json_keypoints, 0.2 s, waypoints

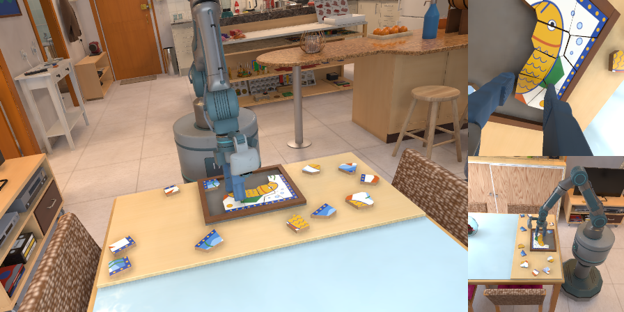R 525 -10 794, 18 3 -98, 97 17 18, 55. Base. Camera 1309 -118 1295, -89 12 -43, 19 98 -11
{"arm": {"points": [503.4, -13.8, 912.2, 488.9, -16.4, 787.3, 561.7, -3.9, 801.1]}, "base": [0.0, 0.0, 0.000]}

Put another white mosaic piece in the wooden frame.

{"arm": {"points": [506.6, -19.5, 924.4, 487.3, -22.2, 799.1, 566.9, -8.2, 813.4]}, "base": [0.1, -0.1, 0.001]}
